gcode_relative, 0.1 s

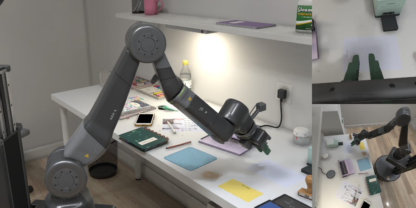R 641 309 845, 49 47 -73, 70 -72 0, 18. Camera 502 -951 1422, -17 93 -32, 99 17 -3

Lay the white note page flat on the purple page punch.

G91 G1 X2.8 Y-3.2 Z-11.9
